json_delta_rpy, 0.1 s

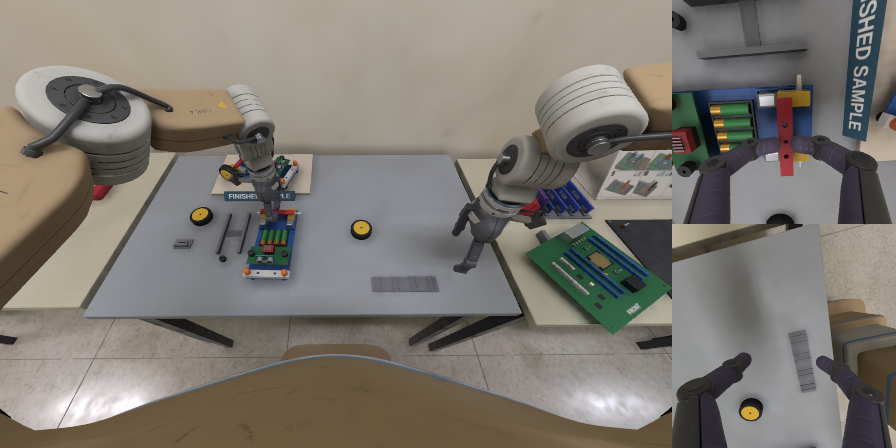R 340 -267 936, 0 0 -100, -97 26 0, 75, tips 0 -46 146, 0 45 146. L 500 168 860, 0 0 -100, 100 -3 0, 10, tips 0 15 131, 0 -11 131. Base. Head 0 54. Camera 94 -1 1373, 58 0 -81, 0 -100 0

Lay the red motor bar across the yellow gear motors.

{"left": {"position": {"x": 0.7, "y": 0.4, "z": -0.2}, "rotation": {"roll": 0.0, "pitch": -0.2, "yaw": 0.0}, "grip": 0.00}}
